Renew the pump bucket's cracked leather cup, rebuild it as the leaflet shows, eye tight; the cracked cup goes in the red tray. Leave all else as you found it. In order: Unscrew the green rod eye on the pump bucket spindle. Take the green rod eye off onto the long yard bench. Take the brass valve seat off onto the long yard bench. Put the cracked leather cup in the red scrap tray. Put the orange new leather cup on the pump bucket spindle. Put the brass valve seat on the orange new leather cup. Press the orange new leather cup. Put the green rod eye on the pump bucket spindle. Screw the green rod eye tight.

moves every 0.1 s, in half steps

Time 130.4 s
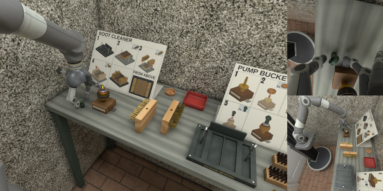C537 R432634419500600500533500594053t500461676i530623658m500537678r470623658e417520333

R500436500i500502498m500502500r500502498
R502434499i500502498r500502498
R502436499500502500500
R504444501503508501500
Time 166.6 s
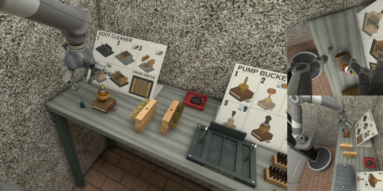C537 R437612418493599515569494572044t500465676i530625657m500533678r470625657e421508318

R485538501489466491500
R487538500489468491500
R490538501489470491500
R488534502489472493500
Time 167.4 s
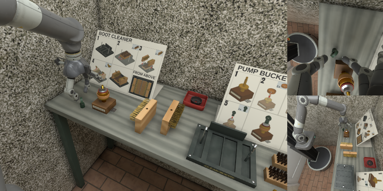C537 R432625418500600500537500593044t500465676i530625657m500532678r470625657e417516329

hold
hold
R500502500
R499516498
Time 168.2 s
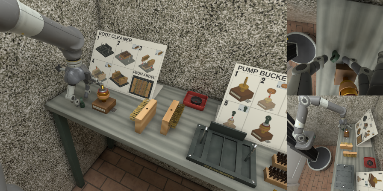C537 R432633418500600500537500593043t500466676i530625657m500532678r470625657e416519332

R500536500t500505500m500495500
R498526501t500505500m500495500
R500516500t500505500m500495500
R500508500t500505500m500495500
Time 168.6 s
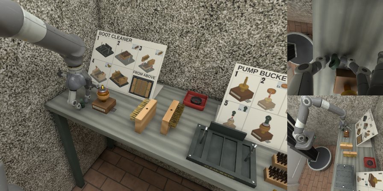C537 R432640418500600500537500593030t500472676i530625657m500525678r470625657e416521334

Rt500505500m500495500
Rt500505500m500495500
Rt500505500m500495500
Rt500499500m500495500
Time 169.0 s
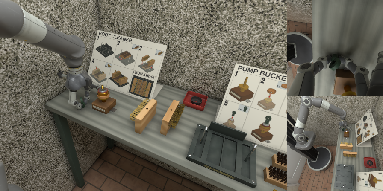C537 R432640418500600500537500593019t500477676i530625657m500520678r470625657e416521334

R502500499t500501499m500498499
Rt500507497i500496503m500490496r500496503
R499498498t500514495i500493506m500483492r500493506
R500492500t500516494i500492506m500479491r500492506
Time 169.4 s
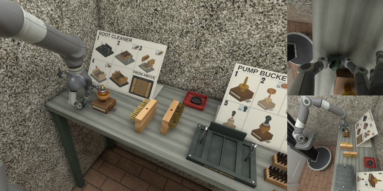C537 R432640418500600500537500593016t500479675i530620661m500518677r470620661e416521334

R500476500i500492506m500479491r500492506
R502458499i500492506r500492506
R500444500i500492505r500492505
R500438500i500492505r500492505
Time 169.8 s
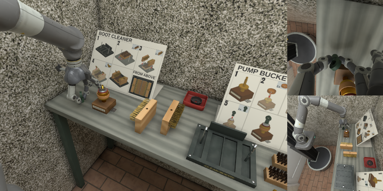C537 R432630418500600500537499593015t500479675i530609668m500518677r470610668e417518331

R504436501500496500500i500492505r500492505
R511434501498488501500i500492505r500492505
R522424501498480501500i500492505r500492505
R531418504500472500500i500492504r500491504e521482482
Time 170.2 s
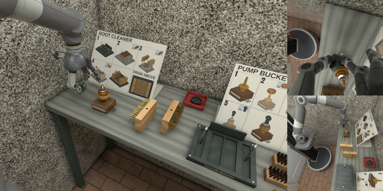C537 R436614418500600500526500597015t500479675i530600674m500518677r470600674e421513326

R550424504500468500500
R565442506498468501500
R578468507498470501500
R577486508500474500500
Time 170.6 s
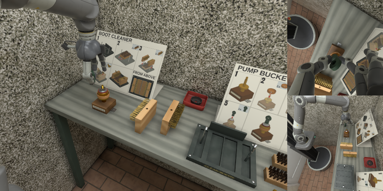C537 R451604420500600500502500600015t500479675i530596676m500518677r470595676e428511325

R561496505500480500500
R539498502500488500500
R520500502
R506500500499500498500
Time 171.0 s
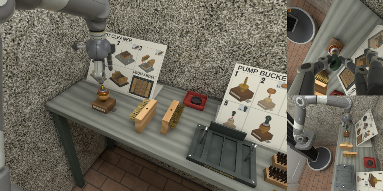C537 R458603420500600500494500600015t500479675i530596676m500518677r470595676e432512327

R500500500
hold
hold
R502512499
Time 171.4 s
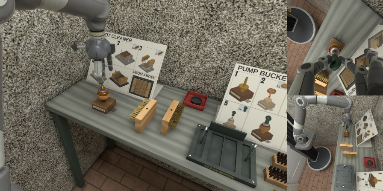C537 R458604420500600500494500600015t500479675i530596676m500518677r470595676e432512327

R501524497
R499526498
R500520500
R500516500
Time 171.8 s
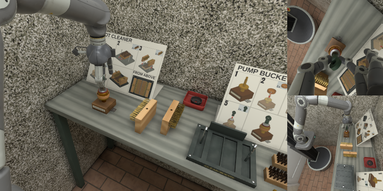C537 R458609420500600500494500600015t500479675i530596676m500518677r470595676e432513329

R500514500
R500508500
hold
hold
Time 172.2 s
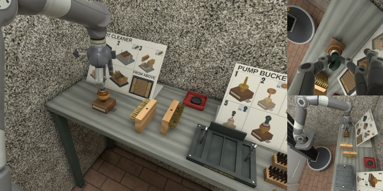C537 R458611420500600500495500600015t500479675i530596676m500518677r470595676e432513329

R497500499500542500500t500521492m500469485r500501500
R497500499500586500500t500523490m500465482e472508505
R500500500500600500500t500524489i500499500
R500500500500602500500m500465481r500499501
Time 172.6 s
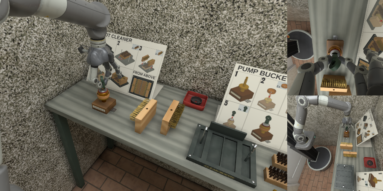C537 R458611420500600500553500585014t500480675i530595676m500517677r470596676e428515330

R500500500501602502500
R500500500501602502500e463516510
R500500500500602500500
R498500501500594500500t500518492m500473487
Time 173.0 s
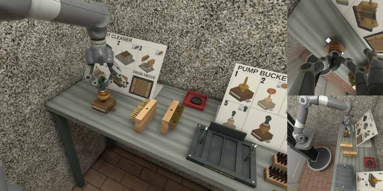C537 R458611420500600501597500523014t500480675i530595676m500517677r470595676e420518332

R500500500500558500500t500506498m500490497
R501500502t500499500m500501500
Rt500498500m500502500
Rt500497500m500502500
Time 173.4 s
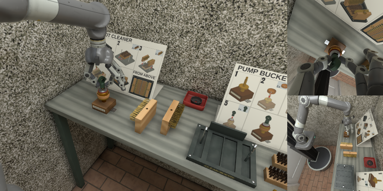C537 R458611420500600500600500506019t500477675i530595676m500520677r470595677e418519332

Rt500496500m500503500
Rt500490500i500514493m500510500r500515492
Rt500492500i500517491r500520488
Ri500520488r500520487
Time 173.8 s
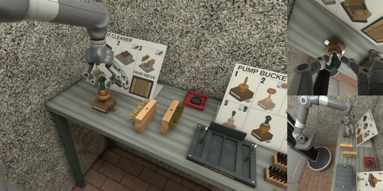C537 R458611420500600500600500506036t500469676i530609669m500529677r470610668e418519332

Ri500515489r500515489
R500498500499500503500i500512491r500511492
R503488503499500511500i500508494r500507495
R509478508500500519500
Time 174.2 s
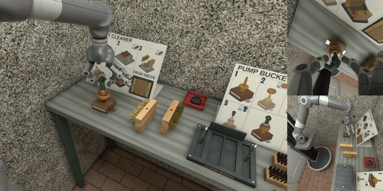C537 R458609421495600500600505507039t500468676i530624658m500530677r470624658e420519333

R516474505499500522500i500501499r500501499
R519480506499500522500
R524488521499498515500i500502498
R533496535499494504500
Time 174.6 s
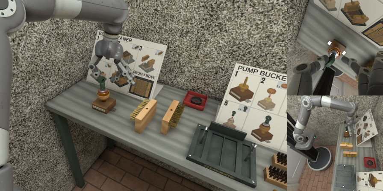C537 R463605424483599499598517508039t500468676i530623659m500530677r470623659e429521337

R544502523500492500500
R548502499500492500500
R540500470500492500500
R521500451500492500500t500501500
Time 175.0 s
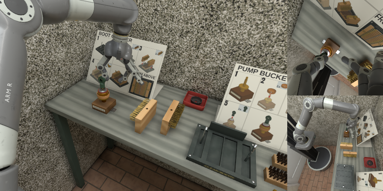C537 R472606423483599497598517514039t500468675i530623659m500530677r470623659e435523340

R491500448500492500500
R463500460500492500500m500500501
R447500488500492500500
R444502515500492500500t500497501e473504501
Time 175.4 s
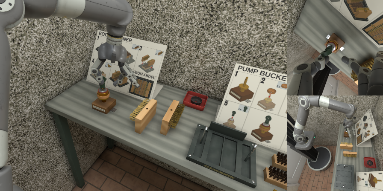C537 R465605417483598497597518519038t500470675i530623659m500530678r470623659e432517334

R461502541500492500500
R482502554500492500500t500496501
R517502549500492500500
R541502535500492500500
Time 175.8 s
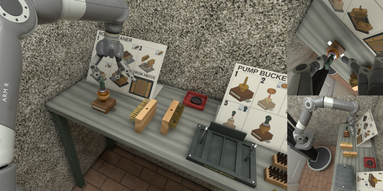C537 R464606427483598495595517526043t500464677i530623659m500530678r470623659e432524341

R551500506500492500500t500502500
R549500482500492500500
R530500458502492499500t500504499
R507502445500492500500t500504499
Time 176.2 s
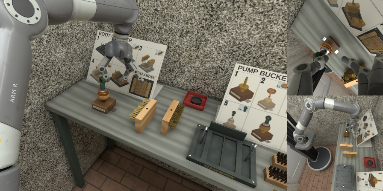C537 R472606422483598495593518531039t500468676i530623659m500530678r470623659e437524341

R472500453500492500500
R449500475500492500500
R442500505500492500500t500497501
R451502529499492498500t500496501
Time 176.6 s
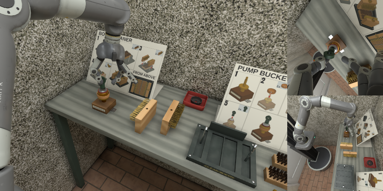C537 R463606419484598494592517536037t500470676i530623659m500530678r470623659e433519336

R474502549499492498500
R499502555500492500500t500497500
R530502540500492500500
R549502520501492502500
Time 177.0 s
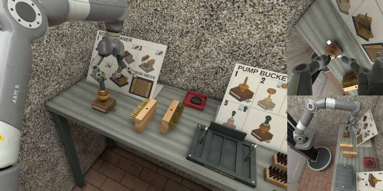C537 R465606429485599492589517542043t500464676i530623659m500530678r470623659e435526343

R549500490501492502500t500503499e520504504
R541500465500492500500t500504499e503482484
R515500449502492499500t500504499e489466468
R487500448502492499500t500501500e478458459
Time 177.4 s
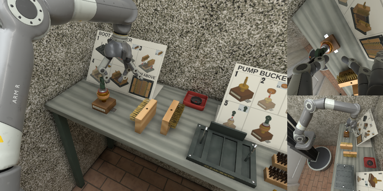C537 R471606422484598492586517547037t500470675i530623659m500530678r470623659e438524342

R457500466500492500500
R441500493499492498500t500498501
R446502520499492498500t500496501
R462502542498492501500
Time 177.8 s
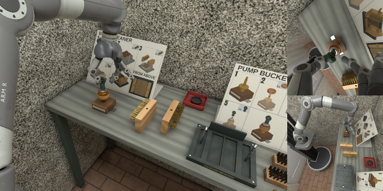C537 R461606422486599491583517552039t500468676i530623659m500530678r470623659e433521338

R493502553498492501500t500497501
R521502550500492500500
R541500527503492501500
R551500502503492501500t500503500
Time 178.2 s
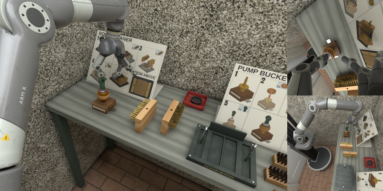C537 R465606430486598490580518558043t500464677i530623659m500530678r470623659e438529346

R544500475500494500500
R527500453500492500500t500504499
R497500446500492500500
R464500455500492500500
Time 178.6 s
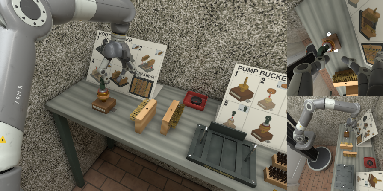C537 R469606422486598489577518561036t500471675i530623659m500530678r470623659e439524341

R446502482499490498500t500497500
R442502505501492497500
R455506505506496494500t500496501e461490484
R471510495513498487500t500497501e456476468
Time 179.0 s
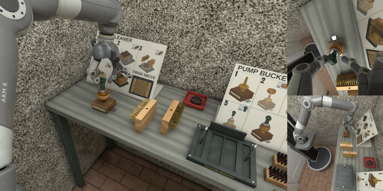C537 R459608421490599492574513566040t500467676i530623659m500530678r470623659e432521337

R484518491515500482500
R496526493513494483500
R497520499509456491500t500501500
R497506499503416497500t500505500i500502498m500495500
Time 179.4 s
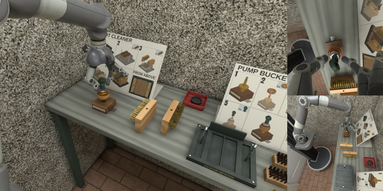C537 R458612421500600500557500582040t500467676i530623659m500530678r470623659e427516331

R501498497500398500500t500506500m500494500
R500500500500404500500t500506500m500494500
R498500501500442500500t500506500m500494500
R500498500500480500500t500506500m500494500
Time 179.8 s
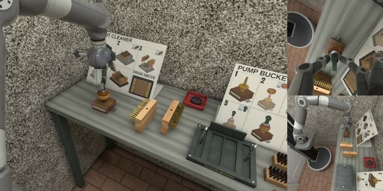C537 R458612420500600500504500600025t500474676i530622660m500522678r470623659e432514329

R500500500t500506500m500494500
Rt500506500m500494500
R500500500t500500499m500494500
R500500500500502500500t500506498i500502498m500490496r500501499
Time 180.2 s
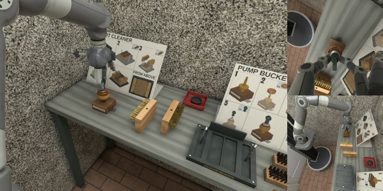C537 R458612420500600500504500600019t500476676i530622660m500518679r470623659e432514329

R500500500500506500500t500516493i500499501m500476488r500498502
R500500500500516500500t500525489i500495504m500465480r500494505
R501500497500546500500t500526488i500492506m500464480r500492507
R501498497500574500500i500492506m500464480r500492506e474508504
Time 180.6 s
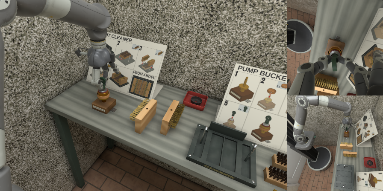C537 R458612420500600500529500596015t500479675i530615665m500517678r470615665e431514330

R502498499500590500500i500492506r500493505
R502498499500594500500i500492505r500494504
R501498497500596500500i500494504r500494504
R501498497500596500500
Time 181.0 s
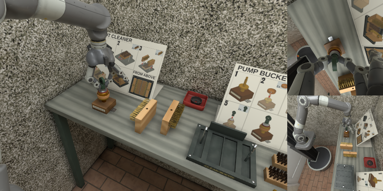C537 R458612420500600500585500552015t500479675i530607671m500517678r470607670e425516331

R499498498500596500500i500495503r500496502e465514510
R499498498500594500500i500497502
R499498498500594500500i500497501r500497501
R499498498500596500500r500496502
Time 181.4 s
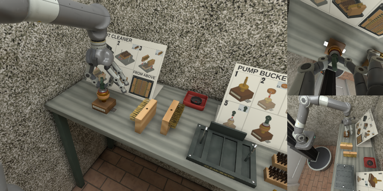C537 R458612420500600500598500481014t500479675i530602673m500516678r470603673e417520333

R499498498500596500500i500498501r500495503e464526512
R500498500500586500500i500496502r500494503
R501498502500554500500
R501498502501524502500
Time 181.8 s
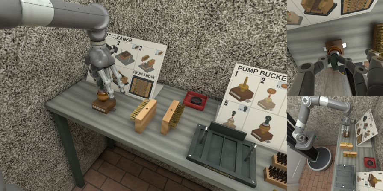C537 R458612420500600500576500435015t500479675i530599675m500517678r470597676e411524335

Ri500497501r500498500
R500498500500502500500
Ri500497501r500499500
hold
Rt500518493m500473488
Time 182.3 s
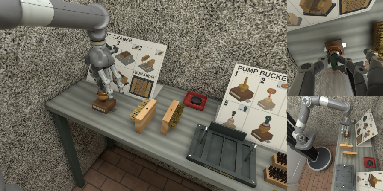C537 R458612420500600500575500434015t500479675i530595676m500517678r470595676e411524335

Rt500505498i500501500m500492497
Rt500499500m500501500
Rt500498500m500502500
Rt500497500m500502500
Rt500496500i500502499m500504500r500502499
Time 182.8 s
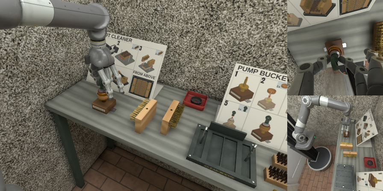C537 R458612420500600500575500433022t500476676i530596676m500520678r470595676e411524335

Rt500487500i500515492m500514499r500514492
Rt500490500i500520488m500512500r500520489
Ri500519487m500508500r500518489
Rt500498500i500514489r500513491
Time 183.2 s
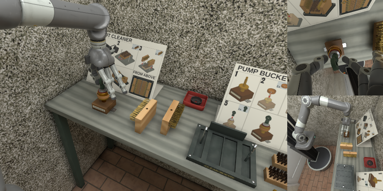C537 R458612420500600500574500433043t500466676i530617664m500532678r470615665e411524335

R502494499t500495500m500505500r500511492
R502476499t500487500i500505495m500513500r500508494
R500456500i500503497
R499440498r500501499
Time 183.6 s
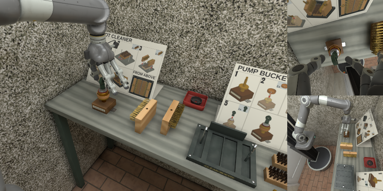C537 R458605420500600500574500433065t500455676i530624657m500543678r470623658e412523334

R499434496500498500500
R499438490502494499500
R497448480506488498500m500501500r500502498
R496454468511478494500
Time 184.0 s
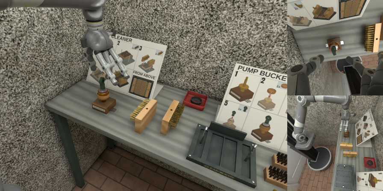C537 R458592417502600504579501439069t500453676i530624657m500545678r470623659e413517327

R495460460514472491500
R494462458514470491500r500503497e497450417
R496464457514470491500
R494466458514472491500
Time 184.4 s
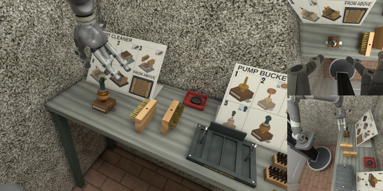C537 R457584408506598517591502459069t500453676i530624657m500545678r470623659e414505308

R496468461512476492500
R497476472509482495500
R498486482503488497500
R499494492501494497500
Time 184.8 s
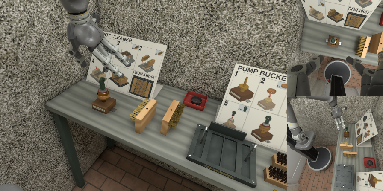C537 R456579402507597523596500471069t500453676i530624657m500545678r470623659e420498294

hold
hold
hold
hold
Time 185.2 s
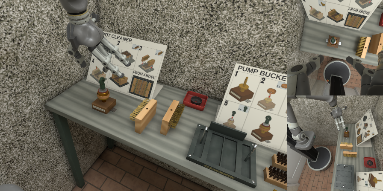C537 R456579402507597524596500471069t500453676i530624657m500545678r470623659e420498293

hold
hold
hold
hold
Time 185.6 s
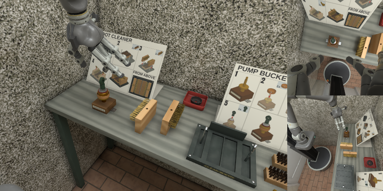C537 R456579402507597523596500471069t500453676i530624657m500545678r470623659e420498293

hold
